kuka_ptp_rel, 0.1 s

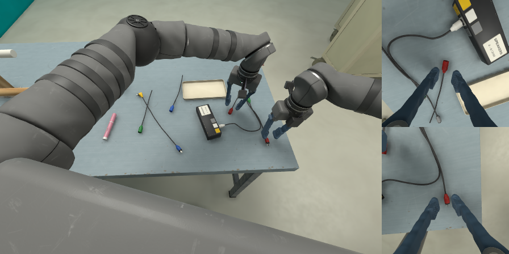R joints 83 46 -100 110 -123 88 22, 471 -184 48, -2 6 -100, 29 -96 -7, 28. L joints 86 2 -105 65 -118 94 -156, 580 -34 47, 1 7 -100, 21 98 7, 28. Camera 86 17 612, 51 13 -85, 25 -97 0

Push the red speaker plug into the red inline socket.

R: PTP_REL {A1 -0.75, A2 -0.23, A3 -0.13, A4 -0.51, A5 -0.37, A6 -0.63, A7 0.13}
R: GRIP(21.0)
L: PTP_REL {A1 -0.65, A2 -0.21, A3 -0.24, A4 -0.52, A5 -0.11, A6 -0.62, A7 0.11}
L: GRIP(22.5)
